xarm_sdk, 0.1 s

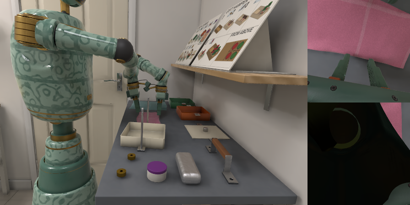R 382 115 58, 21 1 -98, 9 -100 1, 52. L 501 132 42, -4 0 -100, -7 100 1, 40. Base. Camera 511 -920 335, -4 97 -22, 100 5 4
right.set_servo_cartesian([381.5, 114.6, 58.2, 179.4, -12.1, 5.4])
right.set_gripper_position(403)
left.set_servo_cartesian([500.8, 132.1, 42.5, 179.6, -2.3, -176.2])
left.set_gripper_position(309)
base.move(0.0, 0.0, 0.0)

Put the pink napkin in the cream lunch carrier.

right.set_servo_cartesian([382.5, 118.2, 43.9, 180.2, -12.7, 4.3])
left.set_servo_cartesian([501.7, 130.9, 41.6, 179.6, -2.1, -175.9])
